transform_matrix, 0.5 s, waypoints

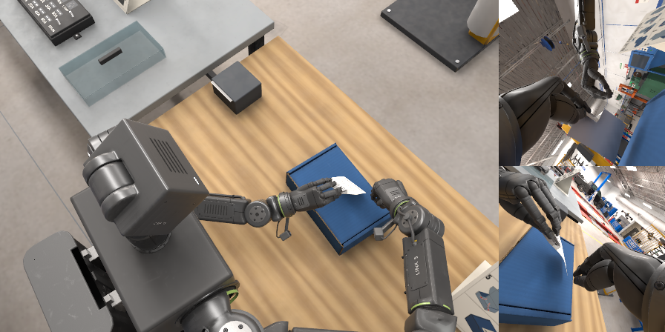R 548 -85 970, 6 20 -98, 31 93 21, 0, tips 12 35 104, 18 43 106, 3 41 105, -10 42 102, -23 44 92. L 476 -20 973, 94 -9 -32, -25 45 -86, 0, tips 11 -39 103, 17 -38 104, 6 -43 106, -10 -37 101, -23 -39 92. Base. Camera 89 -294 2034, 21 39 -90, 84 -54 -4
right matrix: -0.948 0.314 0.061 0.548 0.320 0.927 0.196 -0.085 0.005 0.205 -0.979 0.970; gripper: 0.000; thumb: 0.012 0.035 0.104; index: 0.018 0.043 0.106; middle: 0.003 0.041 0.105; ring: -0.010 0.042 0.102; little: -0.023 0.044 0.092
left matrix: -0.221 -0.251 0.942 0.476 -0.889 0.449 -0.088 -0.020 -0.401 -0.858 -0.323 0.973; gripper: 0.000; thumb: 0.011 -0.039 0.103; index: 0.017 -0.038 0.104; middle: 0.006 -0.043 0.106; ring: -0.010 -0.037 0.101; little: -0.023 -0.039 0.092
base: 0.000 0.000 0.000

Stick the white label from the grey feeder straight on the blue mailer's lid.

right matrix: -0.948 0.314 0.061 0.547 0.319 0.927 0.195 -0.085 0.005 0.204 -0.979 0.970; thumb: 0.013 0.038 0.103; index: 0.017 0.040 0.104; middle: 0.003 0.040 0.105; ring: -0.010 0.043 0.102
left matrix: -0.334 -0.104 0.937 0.477 -0.782 0.586 -0.214 -0.020 -0.526 -0.804 -0.277 0.964; thumb: 0.021 -0.052 0.097; index: 0.017 -0.031 0.101; middle: 0.004 -0.030 0.098; ring: -0.010 -0.036 0.101
